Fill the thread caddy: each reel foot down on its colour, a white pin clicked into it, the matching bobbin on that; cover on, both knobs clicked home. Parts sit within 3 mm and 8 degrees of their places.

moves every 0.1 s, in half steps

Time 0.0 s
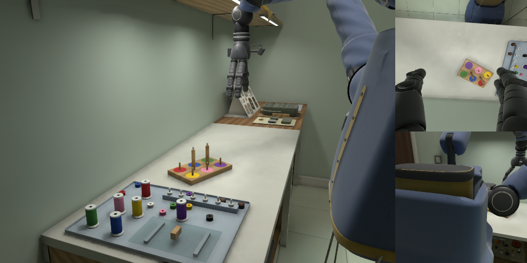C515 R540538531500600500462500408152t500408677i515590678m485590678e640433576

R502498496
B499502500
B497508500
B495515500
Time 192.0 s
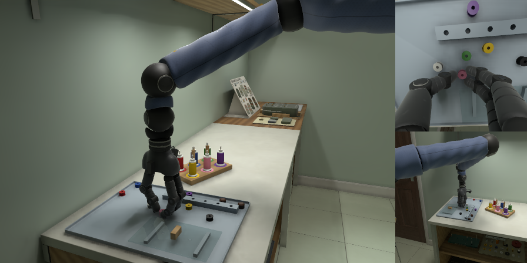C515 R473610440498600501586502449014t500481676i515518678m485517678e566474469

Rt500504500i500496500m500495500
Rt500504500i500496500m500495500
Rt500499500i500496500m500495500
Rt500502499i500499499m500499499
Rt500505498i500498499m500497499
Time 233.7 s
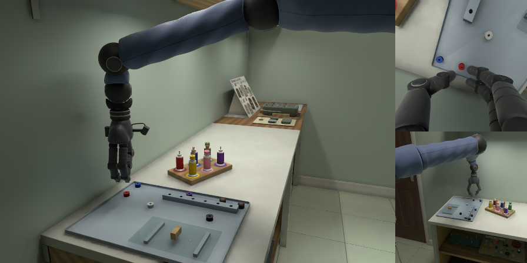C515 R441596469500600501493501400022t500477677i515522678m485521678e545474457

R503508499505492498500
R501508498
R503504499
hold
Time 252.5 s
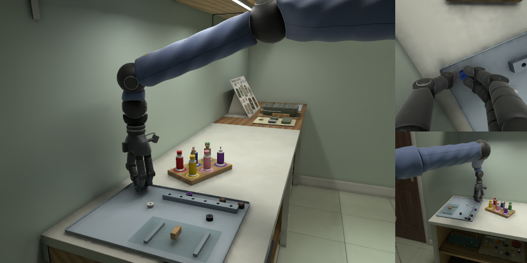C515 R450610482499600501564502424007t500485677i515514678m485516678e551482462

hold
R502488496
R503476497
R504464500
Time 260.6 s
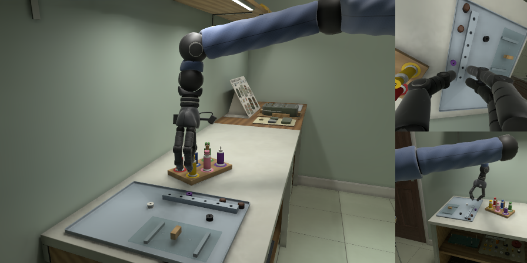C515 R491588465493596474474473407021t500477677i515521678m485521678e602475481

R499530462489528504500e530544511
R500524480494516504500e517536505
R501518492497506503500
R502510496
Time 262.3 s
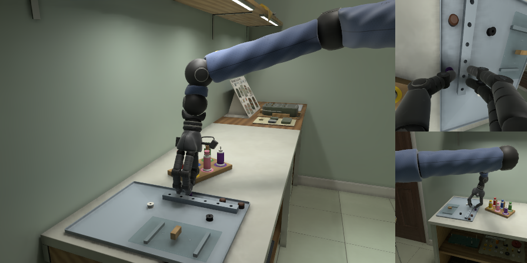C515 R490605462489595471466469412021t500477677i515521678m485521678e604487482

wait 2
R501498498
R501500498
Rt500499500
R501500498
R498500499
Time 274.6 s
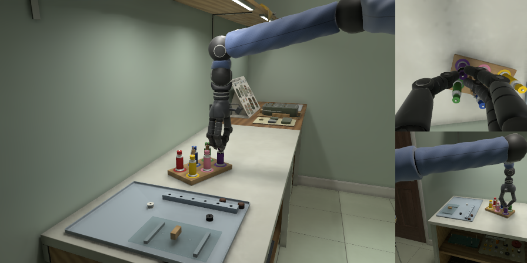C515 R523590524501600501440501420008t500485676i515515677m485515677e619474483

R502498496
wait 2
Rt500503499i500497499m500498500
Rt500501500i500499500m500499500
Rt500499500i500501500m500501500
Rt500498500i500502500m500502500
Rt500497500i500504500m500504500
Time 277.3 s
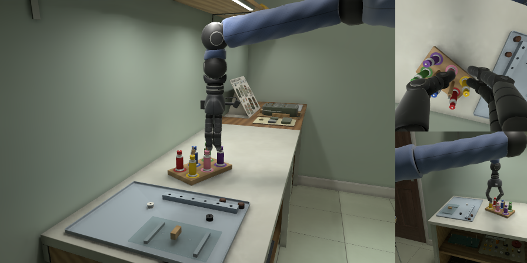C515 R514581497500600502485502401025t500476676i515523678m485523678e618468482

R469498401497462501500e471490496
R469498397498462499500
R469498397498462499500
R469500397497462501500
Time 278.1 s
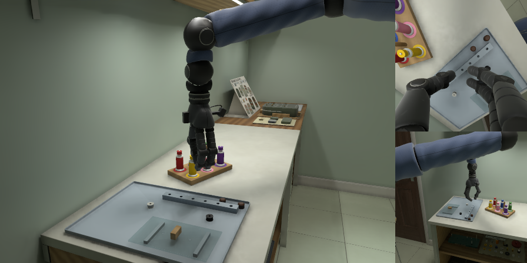C515 R501582459500600501536501407025t500476676i515523678m485523678e600463479

R469506397497462501500e441492485
R468504399500460500500e434490482
R471506402500462500500e435494480
R471508402498462499500e433494477
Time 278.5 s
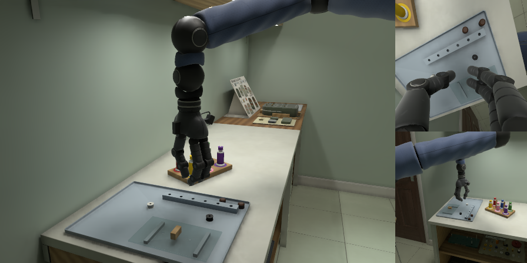C515 R494583438500600501561501421025t500476676i515523678m485523678e586461475

R472510409498462499500e434494476
R474508414497462501500
R476510420497462501500
R480512430500464500500
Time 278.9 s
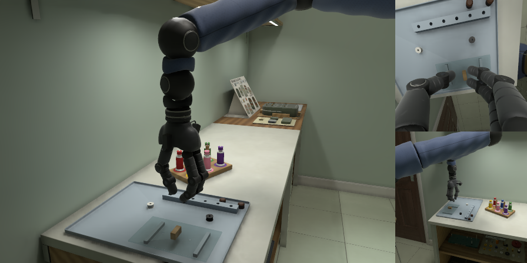C515 R487586417500600500582500443025t500476676i515523678m485523678e572459470

R484516447500466500500
R490516463498470499500
R495514481497482501500e487506494
R500512491
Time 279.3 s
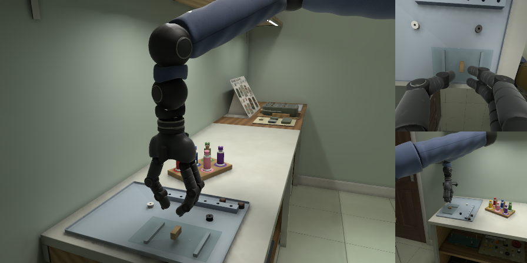C515 R484590409500600500592500461025t500476676i515523678m485523678e565460466

R503508499
R503504499
hold
hold
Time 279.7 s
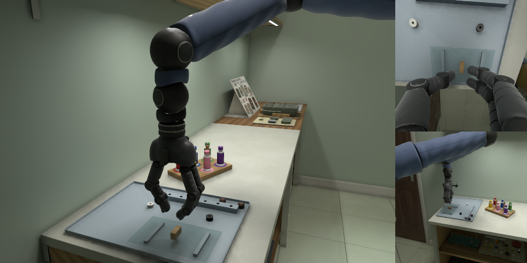C515 R485592409500600499592500461025t500476676i515523678m485523678e565461466

hold
R502512496
R503528497
R505544498
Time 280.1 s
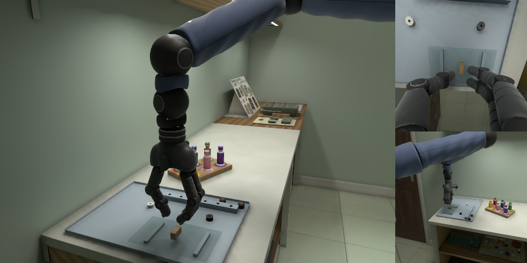C515 R485595409500600499592500461025t500476676i515523678m485523678e564463466

R503548497
R503542497
R502530496
R502518496
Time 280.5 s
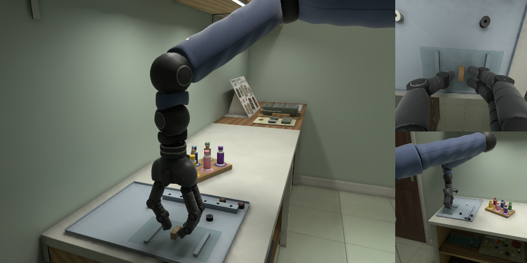C515 R485605409500600499592500461025t500476676i515523678m485523678e562468467

R502512496e493508497
hold
hold
hold
Rt500504500i500497500m500497500
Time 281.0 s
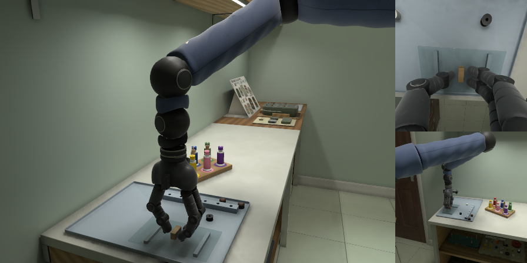C515 R485606409500600500592500461025t500476676i515523678m485523678e561469466

Rt500505500i500496500m500496500
hold
Rt500505500i500496500m500496500
Rt500505500i500496500m500496500
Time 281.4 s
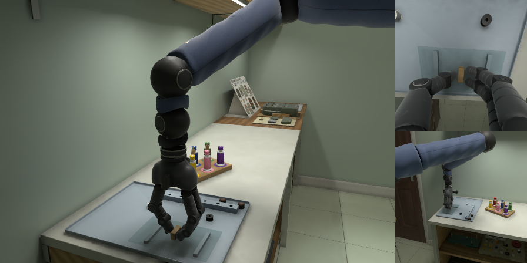C515 R485606409500600500592500461016t500481676i515519678m485519678e561469466

Rt500505500i500496500m500496500
Rt500499500i500496500m500496500
Rt500503498i500498499m500498499
Rt500511495i500493497m500493497
Rt500519492i500489495m500489495
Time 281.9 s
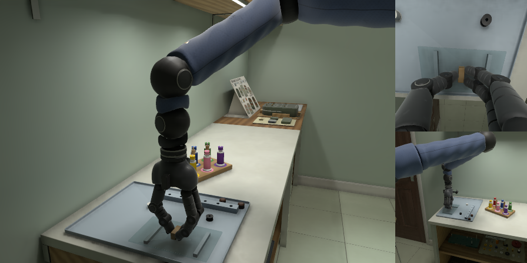C515 R485606409500600500592500461010t500484676i515516677m485516677e561469466

Rt500520492i500487495m500487495
Rt500518492
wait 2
R501484498
R501472498
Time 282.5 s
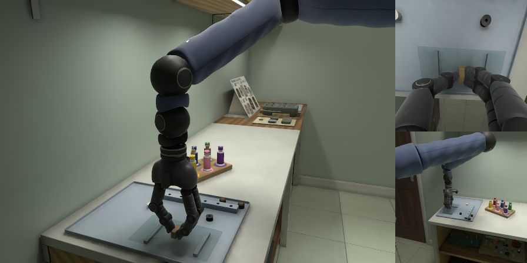C515 R485604409500600499592500461008t500485676i515516677m485516677e562468466

R502466501500496500500
R503466508500490500500
R504464526500484500500
R507464544501480498500
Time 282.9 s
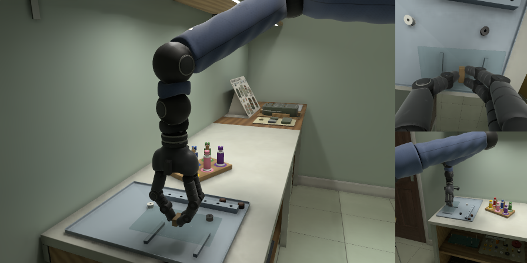C515 R486599412500600499594500467008t500485676i515516677m485516677e565465468

R511466568501476498500e547480518
R515464585502472501500e558480521
R518462598502470501500e568484525
R518462604500470500500e565486522
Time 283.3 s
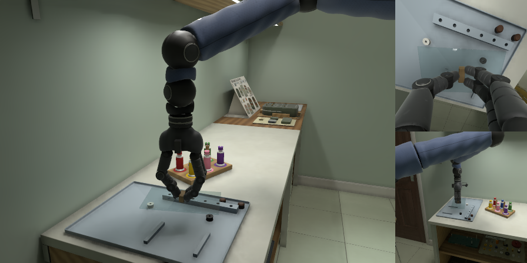C515 R489591432500600500599500489008t500485676i515516677m485516677e577460472

R518466608501472498500e559490519
R517466610503472499500e554490515
R518466608503472499500e551492514
R518468608502472501500e544494510
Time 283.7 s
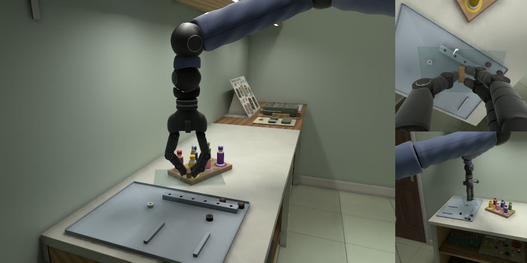C515 R493585455500600499600500509008t500485676i515516677m485516677e590458475

R518468608500472500500e544496510
R518470608502472501500e540516513
R517472610503472499500e534522513
R520474609503472499500e523512508
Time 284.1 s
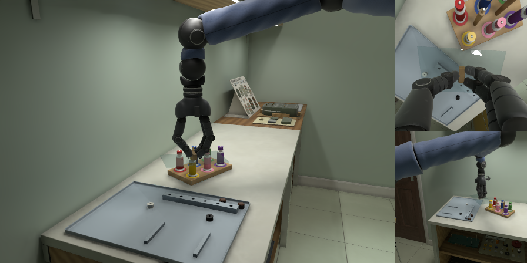C515 R496580479500600499596501529008t500485676i515516677m485516677e599459478

R518474608503472499500e512500503
R518474608503470499500e506496501
R517478606503470499500e496496498
R517482601502470501500e492500499
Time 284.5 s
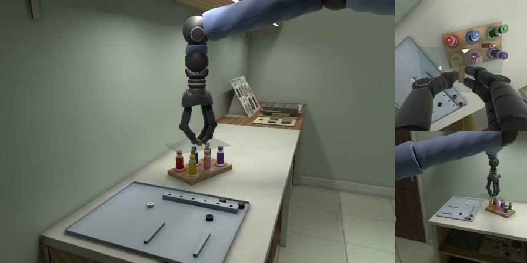C515 R500575502500600499587500549008t500485676i515516677m485516677e602458478

R513486589502472501500e488498497
R514492574503476499500e484504497
R508496552503478499500e485516500
R508506532503480499500e489528504
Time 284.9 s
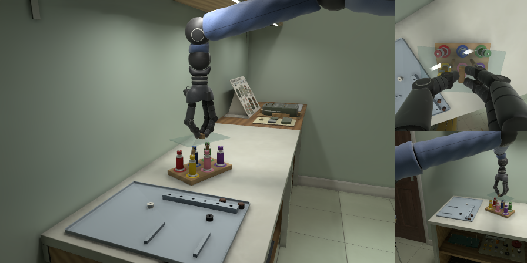C515 R502575516500600499577501564008t500485676i515516677m485516677e601458478

R505510513502488501500i500486494m500486494
R501512503
R499506497
R500502496
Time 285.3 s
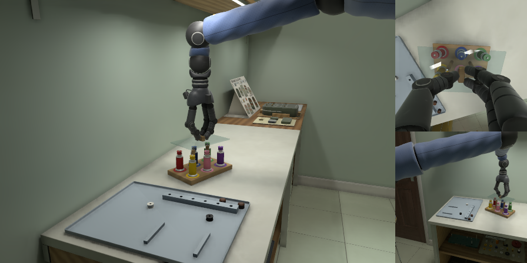C515 R503578518500600500575501567008t500485676i515516677m485516677e601461479

hold
hold
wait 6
R502498496
R502502496500498500500
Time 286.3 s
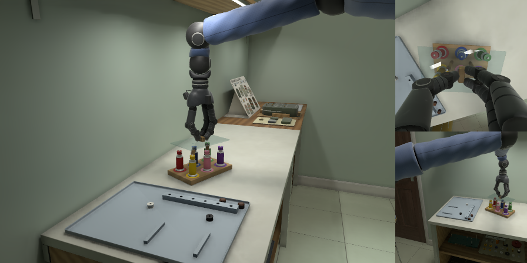C515 R502578517500600500575500567008t500485676i515516677m485516677e601461479

R502504496
R502504496500498500500
R502506496
R502506496
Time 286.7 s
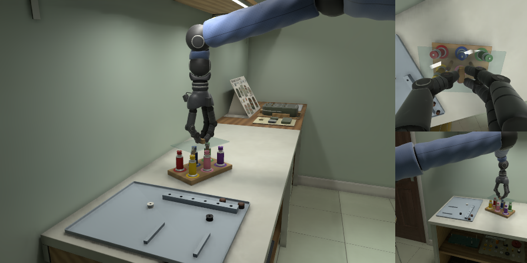C515 R503581517500600500574500568008t500485676i515516677m485516677e601462479

R502506496
R502504496
R502506496
R502508496
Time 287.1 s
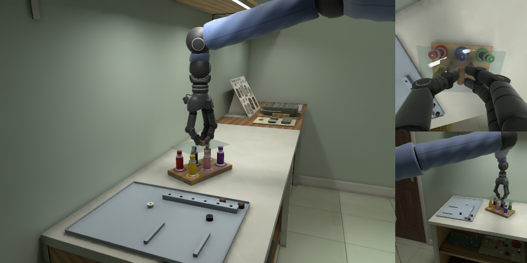C515 R503583517500600500574500567008t500485676i515516677m485516677e601463479

R502506496
R502506496
R502504496
hold
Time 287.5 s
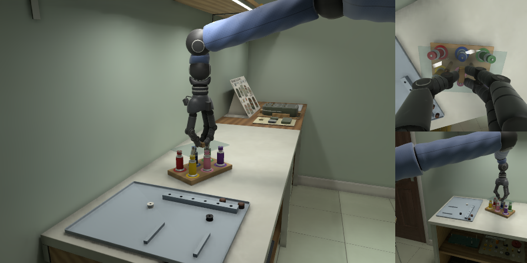C515 R502584517500600500574500567008t500485676i515516677m485516677e600464479

R502496496
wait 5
Rt500508497i500493498m500493498
Rt500499500i500499500m500499500
Rt500498500i500501500m500501500
Rt500498500i500503500m500503500
hold
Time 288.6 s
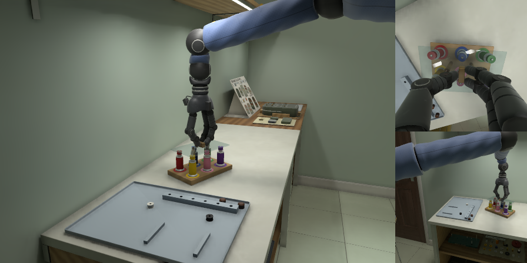C515 R502584517500600500574500567012t500483676i515517678m485517678e600464479

Rt500499500
Rm500500499
Rt500497500i500499500m500499500
Ri500500501m500500501
Rm500501501
Ri500501500
Rt500499500
hold
R503490497
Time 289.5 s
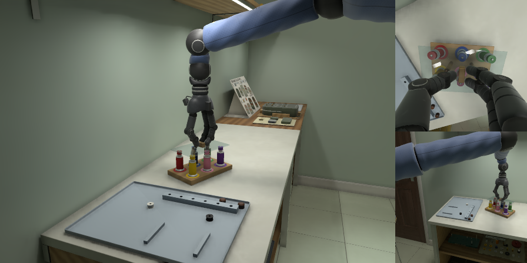C515 R502584517500600500574500567018t500479676i515520678m485520678e600464479

R503478497
R502466496500502500500
R500462496503504499500
R503466488503512497500
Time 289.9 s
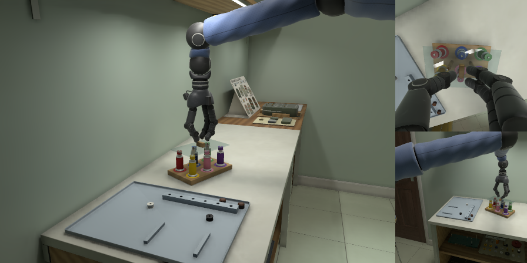C515 R503578517500600501575500566019t500479676i515520678m485520678e601462479

R508476473504524495500
R511484459502534495500t500498500i500502500m500502500
R515490450503536493500
R517494442503536493500
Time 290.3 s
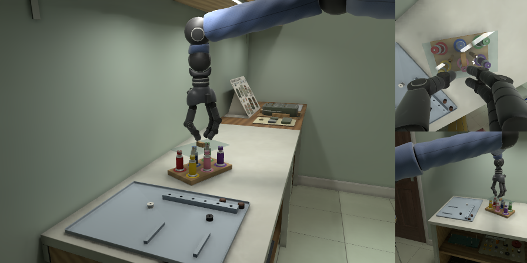C515 R505576510504600502587496549021t500477676i515521678m485521678e603461479

R517500436503536493500
R518502434503536493500e492500499
R519504432501536492500
R519504432501536492500
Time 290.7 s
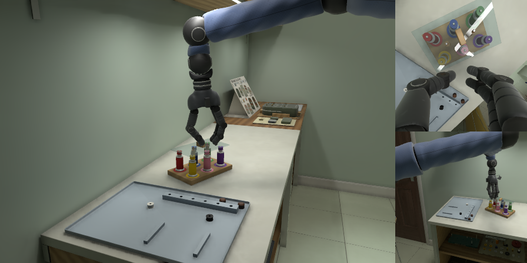C515 R508576497509600503596490525022t500477676i515522678m485522678e603461479

R520506430500536491500
R519508432500536491500
R520510430500536491500e483492495
R521512428500536491500e484482493
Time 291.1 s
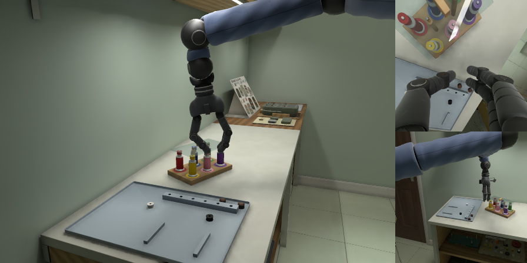C515 R513579481516599500599484495022t500477676i515522678m485522678e602461479

R520510430497536492500e486494496
R521512433497536492500e491508500
R521514433497536492500
R519514436497536492500
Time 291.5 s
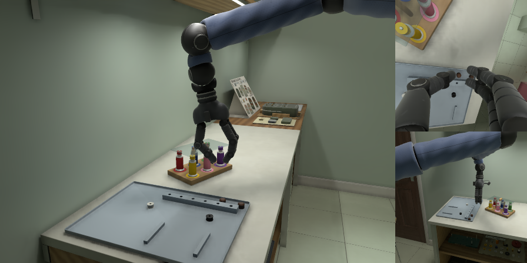C515 R517582467521598494593478470022t500477676i515522678m485522678e600461479

R521516437495536491500
R519518441494536493500
R518520444496536494500
R516522453494536493500
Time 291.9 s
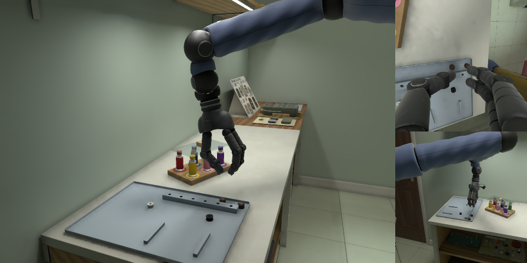C515 R521587455523596486581472448022t500477676i515522678m485522678e601465480

R511524461493534495500
R506522476495524496500
R504518491
R502510496500504500500
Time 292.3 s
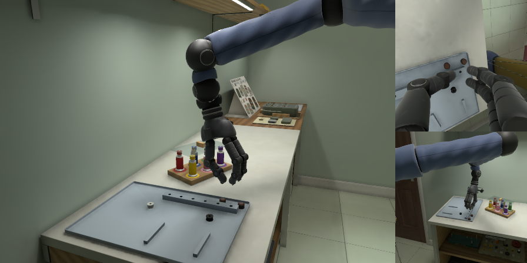C515 R522592452524595480572469438022t500477676i515522678m485522678e601469480

R501506498
hold
hold
hold
R499510497e492502499
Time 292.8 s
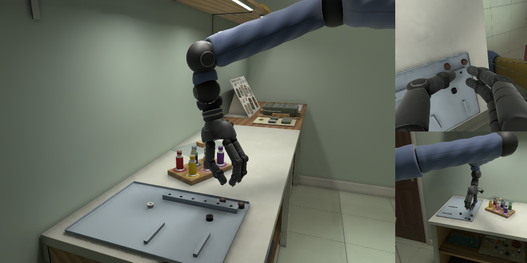C515 R522593452523595480572469437022t500477676i515522678m485522678e602470480

R499524497e487506499
R500534496
R500538496
R502534496
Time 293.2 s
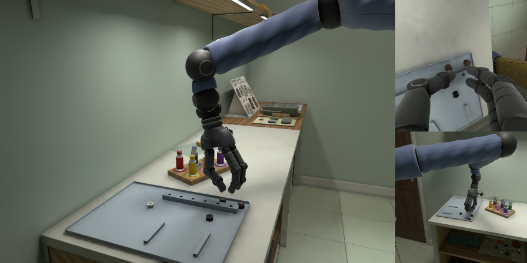C515 R521600451524595480572469437022t500477676i515522678m485522678e599472480

R503524499
R501514498
R501510498
hold
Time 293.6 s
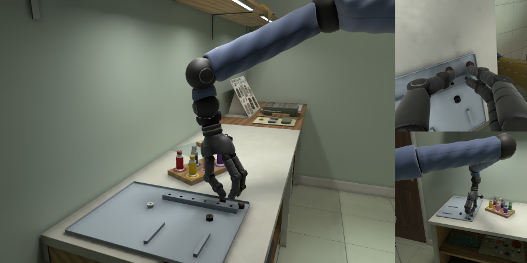C515 R521604451523595480572469437022t500477676i515522678m485522678e598474480

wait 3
R502498496
R502500496
hold
R496500500
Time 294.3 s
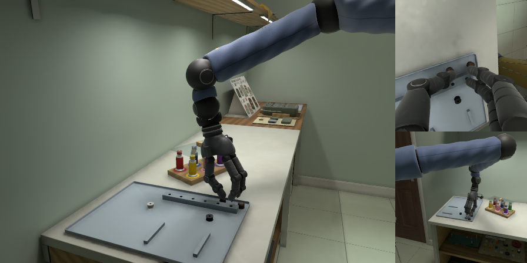C515 R521605451523595480572469437022t500478676i515522678m485522678e598474480

R488500503
R477500507t500499501
R469498510t500498502
R463498514t500497502
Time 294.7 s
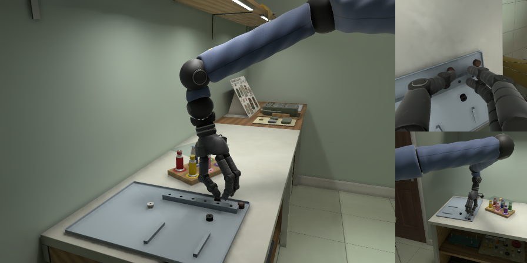C515 R516605454523595480572469437020t500479676i515522678m485522678e594474479

R459500515
R458500516t500496501
R455500517t500495502
R455500517t500494502
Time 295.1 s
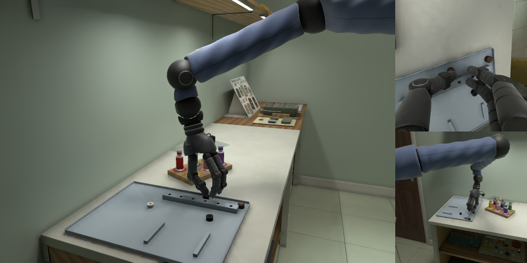C515 R507605458523595480572469437019t500480676i515522678m485522678e586474477

R454500515
R453500517t500493502
R453500517
R455500517t500492502
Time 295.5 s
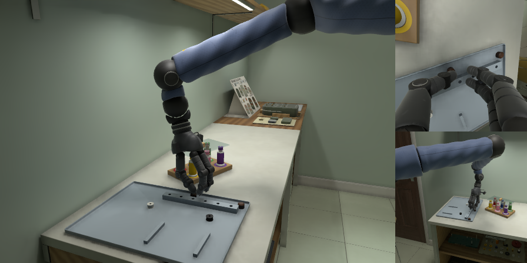C515 R497605462523595479572469437020t500479676i515522678m485522678e577475474

R455500517
R455500517t500492502
R456500516t500492502
R456500516t500492502
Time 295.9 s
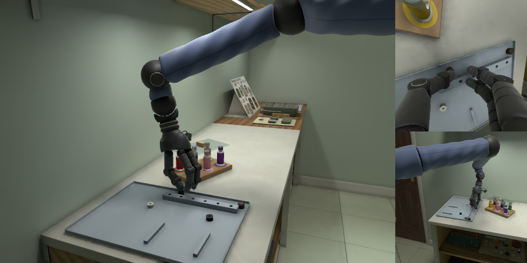C515 R489604465523595479572469437022t500477676i515522678m485522678e567476470

R456500516
R455500517
R455500517
R453500517
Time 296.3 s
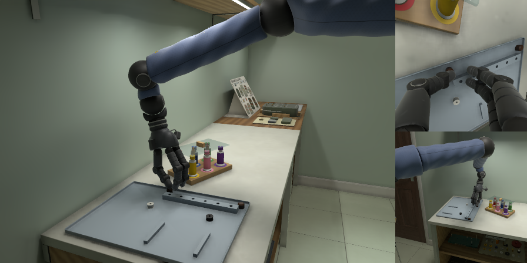C515 R478604470523595479572469437023t500476677i515522678m485522678e558477466

R456500516
R459500513
R464500506
R471500502t500495502
